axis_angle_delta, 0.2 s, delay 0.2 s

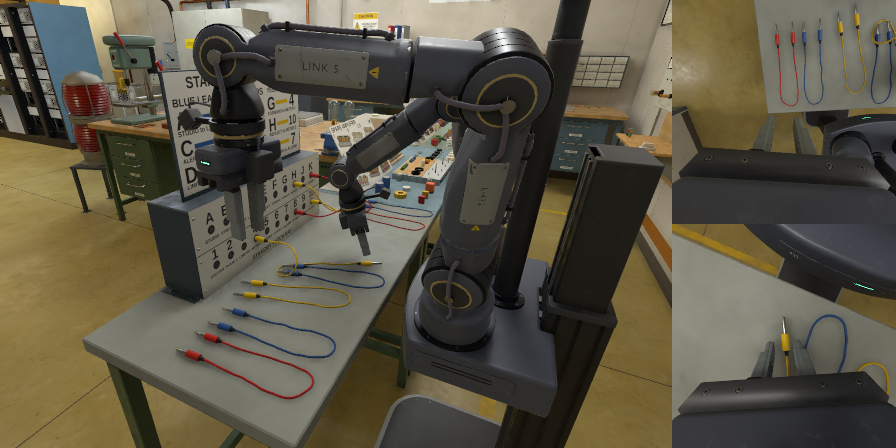R 327 -32 56, -25 -13 -96, -46 89 0, 26. L 341 420 312, 0 1 -100, -15 -99 -1, 26. Base. Camera 19 797 544, 39 -81 -43, -90 -44 1

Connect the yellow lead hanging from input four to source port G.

right position: -0.1 0.0 -2.0
left position: 0.0 0.0 0.0
base: 0.0 0.0 0.0
